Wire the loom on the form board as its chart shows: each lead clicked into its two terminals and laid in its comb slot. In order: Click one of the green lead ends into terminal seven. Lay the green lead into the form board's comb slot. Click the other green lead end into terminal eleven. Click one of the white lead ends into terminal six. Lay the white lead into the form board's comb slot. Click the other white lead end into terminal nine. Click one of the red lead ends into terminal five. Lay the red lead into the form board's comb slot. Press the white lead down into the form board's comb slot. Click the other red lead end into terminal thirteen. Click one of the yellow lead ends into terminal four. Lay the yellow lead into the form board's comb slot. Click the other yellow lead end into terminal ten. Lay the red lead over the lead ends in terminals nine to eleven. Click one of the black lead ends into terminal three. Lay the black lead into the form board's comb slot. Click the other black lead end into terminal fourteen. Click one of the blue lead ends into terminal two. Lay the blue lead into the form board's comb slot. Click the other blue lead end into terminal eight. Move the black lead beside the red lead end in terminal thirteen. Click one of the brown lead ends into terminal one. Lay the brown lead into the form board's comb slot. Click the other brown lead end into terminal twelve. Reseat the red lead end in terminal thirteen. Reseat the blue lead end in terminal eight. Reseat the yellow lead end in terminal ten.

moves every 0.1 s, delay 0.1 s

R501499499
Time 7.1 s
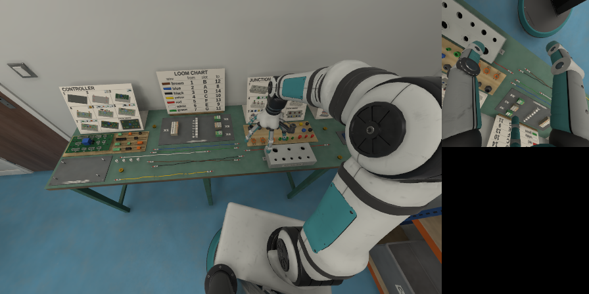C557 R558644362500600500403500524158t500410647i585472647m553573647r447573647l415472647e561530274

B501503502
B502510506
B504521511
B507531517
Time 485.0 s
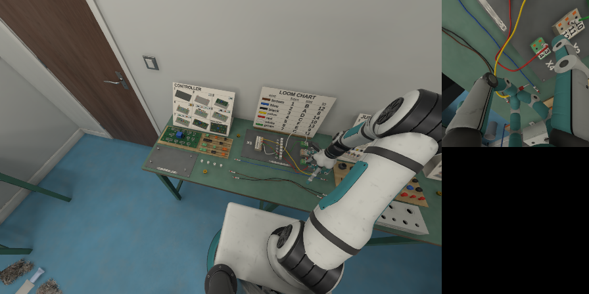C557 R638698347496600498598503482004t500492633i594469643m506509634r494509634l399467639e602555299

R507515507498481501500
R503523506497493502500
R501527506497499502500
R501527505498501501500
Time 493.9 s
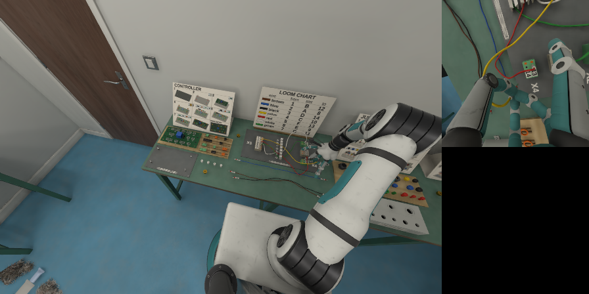C557 R642699357479598493597521508000t500492633i589471645m504504630r493508634l405469643e609566305

R506474501495496497500
R508481513495496497500
R507491524495496497500
R506497530495496497500
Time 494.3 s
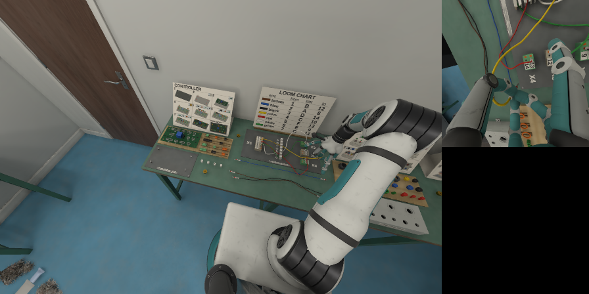C557 R645691362484598484598518513000t500492633i589471645m504504630r493509634l405469643e607567307

R507498531495496497500
R506498530495496497500
R506498530496496496500
R506498530496495496500
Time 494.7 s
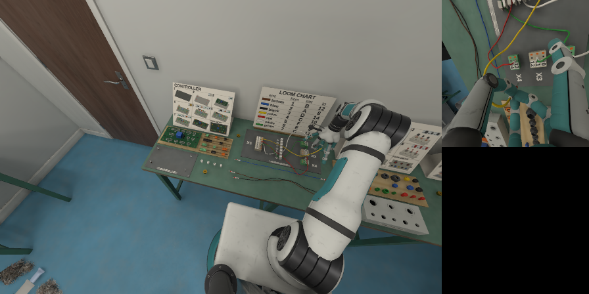C557 R648691377491597476597514518001t500492633i589471645m504504630r493509634l405469643e606579315

R506498528496496497500
R503499517498498498500
hold
R500498499
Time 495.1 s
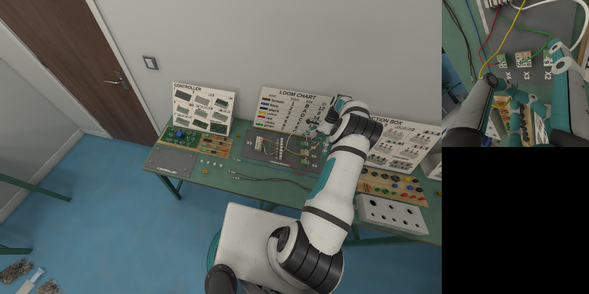C557 R649690383494596472597512521001t500492633i589471645m504504630r493509634l405469643e605589319

hold
hold
R498509501
R497518502
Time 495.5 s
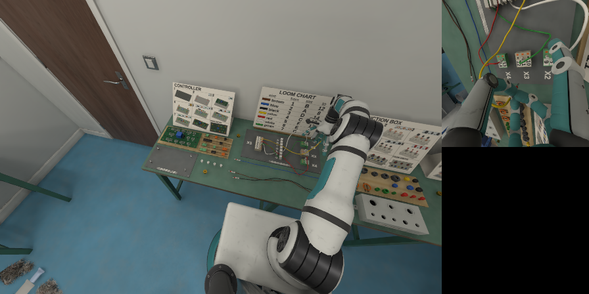C557 R649693384494596473597512521001t500492633i589471645m504504630r493509634l405469643e605590320

R496522503
R495521503
R493520503
R491519503
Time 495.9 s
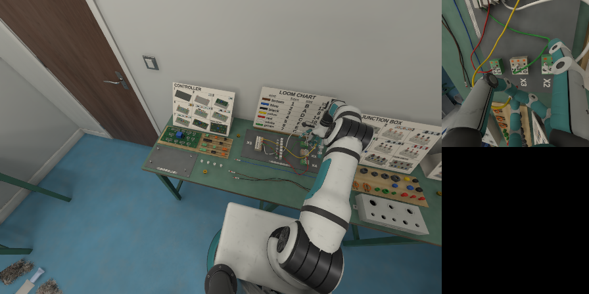C557 R646702385494596473597512521001t500492633i589471645m504504630r493509634l405469643e605597322

R488515505
R486512506
R486509505
R488507503
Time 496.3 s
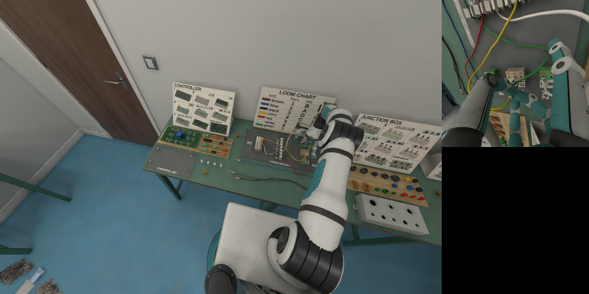C557 R642707388494596473597512521001t500492633i589471645m504504630r493509634l405469643e603601324

R494504501
hold
hold
hold
hold
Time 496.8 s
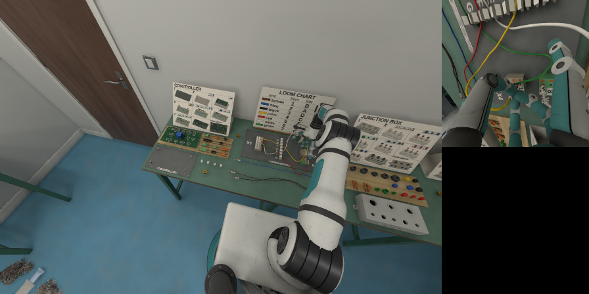C557 R640708388494596473597512521001t500492633i589471645m504504630r493509634l405469643e602602324

R502502499
R504504499
R504505498
R503504497
R502503497
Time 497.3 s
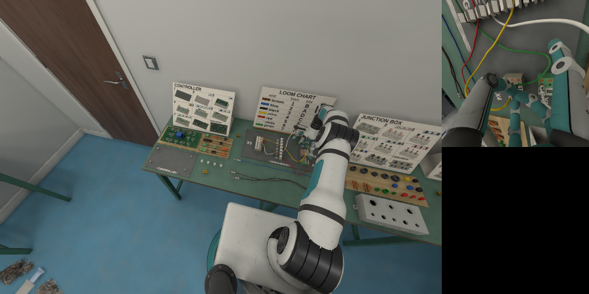C557 R641710388494596473597512521001t500492633i589471645m504504630r493509634l405469643e603604324

R502502497
R501503498
R500503499
R499502501
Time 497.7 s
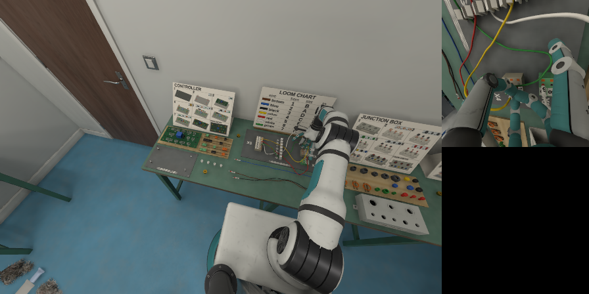C557 R642711388494596473597512521001t500492633i589471645m504504630r493509634l405469643e603605324

R499501502
R499501502
hold
hold
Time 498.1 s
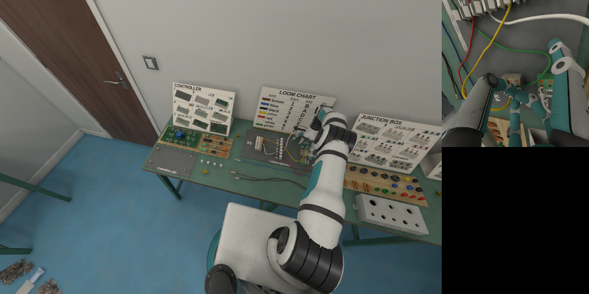C557 R642712389494596472597512521001t500492633i589471645m504504631r493509634l405469643e603607325

R499500499
hold
hold
Rt500511490m495494494r509489490
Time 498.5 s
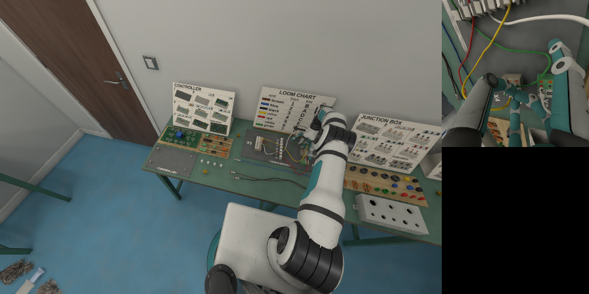C557 R642712389494596472597512521001t500492633i589471645m504504630r493509634l405469643e603607325

Rt500514487m493492492r510487487
R500502499
R500504499
R499506499
R499506499
R499506499
